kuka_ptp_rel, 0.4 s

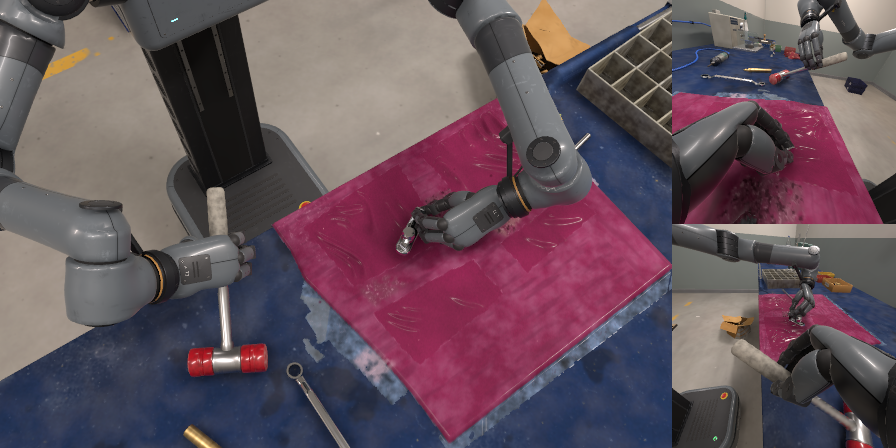R joints 30 56 -11 104 109 -92 -11, 489 -196 105, -47 24 -85, 46 89 0, 19, tips 17 27 124, 25 62 125, 6 62 124, -14 60 121. L joints 65 38 -52 53 126 -90 -33, 584 110 33, -65 -24 -72, -34 94 -1, 0, tips 16 -38 123, 24 -52 123, 6 -52 123, -14 -43 56. Torso joints 631. Camera 873 -242 862, -38 24 -89, 54 84 0

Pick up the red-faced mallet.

R: PTP_REL {A1 3.02, A2 -1.89, A3 1.52, A4 -7.67, A5 7.29, A6 -1.31, A7 10.09}
R: GRIP(4.0)
L: PTP_REL {A1 0.01, A2 -0.03, A3 0.00, A4 -0.06, A5 -0.01, A6 -0.02, A7 -0.02}
